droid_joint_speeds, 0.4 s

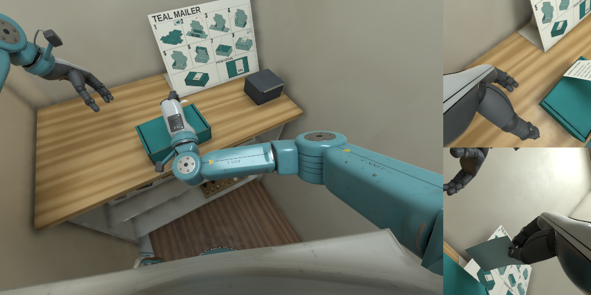R joints 57 5 -95 88 -48 -82 89, 546 71 1003, 88 0 -47, 46 20 87, 0, tips 15 44 124, 21 54 125, 4 54 124. L joints 66 36 -37 65 66 -91 30, 578 279 1015, -38 -41 -83, -90 -5 44, 87, tips 15 4 124, 21 -98 126, 5 -98 125. Torso joints 352. Base. Head -8 57. Camera 123 -9 1395, 55 -8 -83, -14 -99 0

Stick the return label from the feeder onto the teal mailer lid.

[0.00, -0.01, 0.00, -0.01, 0.00, 0.00, -0.01, 1.00, 0.000, 0.000, 0.000, 0.000, 0.000, 0.000, 0.000, 0.000, 0.000, 0.00, 0.00, 0.00, 0.00, 0.00, 0.00, 0.00, 0.09, 0.000, 0.000, 0.000, 0.000, 0.000, 0.000, 0.000, 0.000, 0.000, 0.000, 0.000, 0.000, 0.000, 0.00, 0.00]
